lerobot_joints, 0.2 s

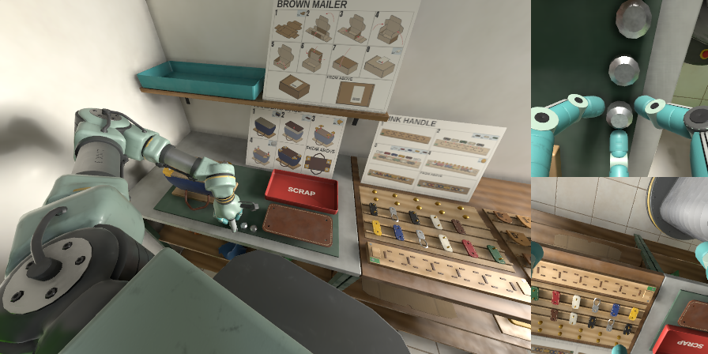R joints 111 72 -80 127 -121 140 95, 330 -348 1117, 0 0 -100, 0 100 0, 142, tips 0 -82 147, 71 41 147, -71 41 147. L joints 91 66 -125 133 -136 78 -78, 315 314 823, 0 0 -100, -61 -79 0, 32, tips 0 24 147, 20 -13 146, -21 -13 147. Torso joints 374. Base. Camera 94 40 1410, 59 35 -72, 50 -86 0
{"right_j1.pos": 110.7, "right_j2.pos": 72.3, "right_j3.pos": -80.3, "right_j4.pos": 126.7, "right_j5.pos": -120.7, "right_j6.pos": 140.1, "right_j7.pos": 94.9, "right_grip.pos": 100, "right_thumb_x.pos": 0.0, "right_thumb_y.pos": -81.8, "right_thumb_z.pos": 146.7, "right_index_x.pos": 70.7, "right_index_y.pos": 40.8, "right_index_z.pos": 146.7, "right_middle_x.pos": -70.7, "right_middle_y.pos": 40.8, "right_middle_z.pos": 146.7, "left_j1.pos": 91.3, "left_j2.pos": 66.5, "left_j3.pos": -124.6, "left_j4.pos": 133.2, "left_j5.pos": -135.8, "left_j6.pos": 77.7, "left_j7.pos": -78.1, "left_grip.pos": 23, "left_thumb_x.pos": 0.0, "left_thumb_y.pos": 24.2, "left_thumb_z.pos": 146.5, "left_index_x.pos": 20.3, "left_index_y.pos": -12.6, "left_index_z.pos": 146.4, "left_middle_x.pos": -20.7, "left_middle_y.pos": -12.7, "left_middle_z.pos": 146.6, "t1.pos": 374.3, "forward.pos": 0.0, "left.pos": 0.0, "turn_left.pos": 0.0}

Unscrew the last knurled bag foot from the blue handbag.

{"right_j1.pos": 110.7, "right_j2.pos": 72.3, "right_j3.pos": -80.3, "right_j4.pos": 126.7, "right_j5.pos": -120.7, "right_j6.pos": 140.1, "right_j7.pos": 94.9, "right_grip.pos": 100, "right_thumb_x.pos": 0.0, "right_thumb_y.pos": -81.8, "right_thumb_z.pos": 146.7, "right_index_x.pos": 70.7, "right_index_y.pos": 40.8, "right_index_z.pos": 146.8, "right_middle_x.pos": -70.7, "right_middle_y.pos": 40.8, "right_middle_z.pos": 146.8, "left_j1.pos": 92.4, "left_j2.pos": 66.8, "left_j3.pos": -124.3, "left_j4.pos": 133.6, "left_j5.pos": -135.0, "left_j6.pos": 78.6, "left_j7.pos": -78.8, "left_grip.pos": 24, "left_thumb_x.pos": 0.0, "left_thumb_y.pos": 24.5, "left_thumb_z.pos": 146.6, "left_index_x.pos": 21.7, "left_index_y.pos": -12.6, "left_index_z.pos": 146.4, "left_middle_x.pos": -22.2, "left_middle_y.pos": -12.7, "left_middle_z.pos": 146.6, "t1.pos": 374.3, "forward.pos": 0.0, "left.pos": -0.1, "turn_left.pos": 0.0}
